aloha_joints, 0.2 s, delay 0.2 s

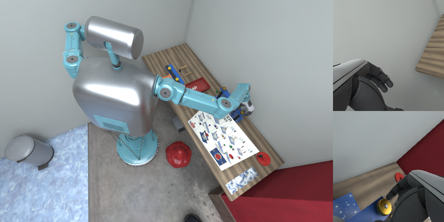R joints -27 79 20 66 49 -81 100, 225 -786 157, 0 1 -100, -51 -86 -1, 30, tips 15 16 124, 15 78 125, 6 44 74. L joints 88 36 -86 129 50 -105 103, 423 132 277, 3 1 -100, -96 -29 -3, 46, tips 16 -16 125, 22 -77 125, 4 -77 125. Torso joints 421. Base. Camera -416 -295 1107, 46 4 -88, 23 -97 8
[1.542, 0.629, -1.496, 2.258, 0.878, -1.831, 1.806, 0.48, 0.016, -0.016, 0.125, 0.022, -0.077, 0.125, 0.004, -0.077, 0.125, -0.474, 1.387, 0.352, 1.151, 0.856, -1.418, 1.743, 0.31, 0.015, 0.016, 0.124, 0.015, 0.078, 0.125, 0.006, 0.044, 0.074, 0.421, 0.000, 0.000, 0.000]

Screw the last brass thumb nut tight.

[1.542, 0.630, -1.496, 2.257, 0.878, -1.830, 1.805, 0.48, 0.015, -0.016, 0.125, 0.022, -0.077, 0.125, 0.004, -0.078, 0.125, -0.566, 1.315, 0.508, 1.299, 0.761, -1.522, 1.786, 0.31, 0.015, 0.016, 0.124, 0.015, 0.078, 0.125, 0.006, 0.044, 0.074, 0.421, 0.000, 0.000, 0.000]
